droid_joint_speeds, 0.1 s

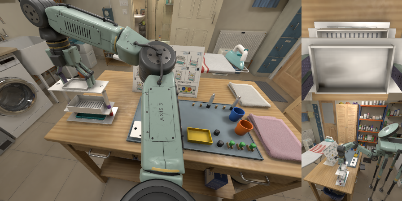R joints -1 117 -80 77 115 -105 -99, 612 378 207, 0 0 -100, -4 100 0, 107. Torso joints 607. Base. Head 8 42. Camera 239 12 493, 73 10 -68, 14 -99 0

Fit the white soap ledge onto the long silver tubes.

[0.04, -0.08, -0.04, 0.13, -0.05, 0.10, 0.05, 0.19, 0.001, 0.000, 0.000, 0.00, 0.00, 0.00]
